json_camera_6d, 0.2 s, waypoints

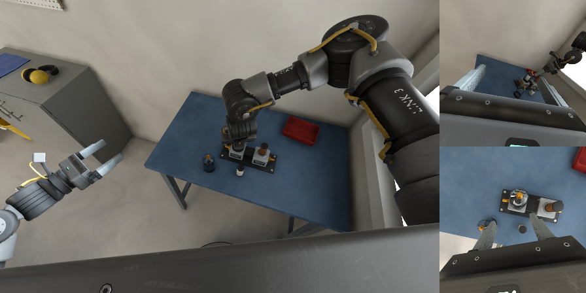R 61 -20 704, 2 19 98, 100 -10 0, 70. L -340 13 571, 63 -60 49, 76 36 -54, 110. Camera 763, 0 -56 -83
{"right": {"position": [0.061, -0.020, 0.704], "rotation": [-0.097, -0.977, 0.189, 0.995, -0.099, 0.000], "gripper": 0.070}, "left": {"position": [-0.340, 0.013, 0.571], "rotation": [-0.147, -0.711, -0.687, 0.762, 0.361, -0.537], "gripper": 0.110}}

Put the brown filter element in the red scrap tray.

{"right": {"position": [0.118, -0.016, 0.720], "rotation": [0.016, -0.997, 0.080, 0.998, 0.011, -0.056], "gripper": 0.070}, "left": {"position": [-0.340, 0.012, 0.570], "rotation": [-0.147, -0.712, -0.687, 0.763, 0.361, -0.537], "gripper": 0.110}}
